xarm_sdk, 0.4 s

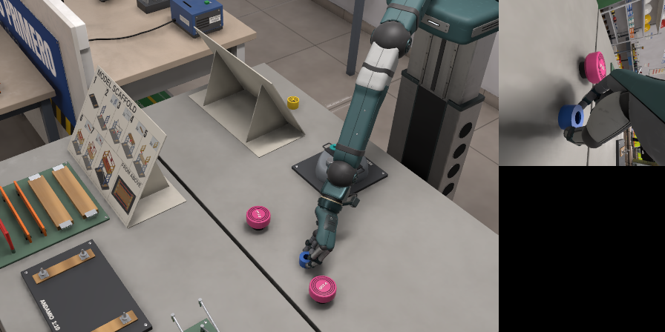R 696 285 25, 43 -26 -87, 52 85 0, 21, tips 15 22 124, 15 71 125, 6 44 71. Base. Camera 1430 1074 1269, -43 -62 -66, -82 57 0
arm.set_servo_cartesian([695.7, 285.4, 25.1, 179.7, 30.0, 148.5])
arm.set_gripper_position(183)
arm.move_thumb(15.2, 21.8, 123.8)
arm.move_index(15.2, 71.4, 124.9)
arm.move_middle(6.1, 43.6, 71.1)
base.move(0.0, 0.0, 0.0)

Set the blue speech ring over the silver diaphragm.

arm.set_servo_cartesian([695.3, 285.0, 26.8, 179.8, 30.0, 148.4])
arm.set_gripper_position(52)
arm.move_thumb(16.1, 35.6, 121.2)
arm.move_index(17.1, 58.9, 122.2)
arm.move_middle(6.1, 43.6, 67.1)
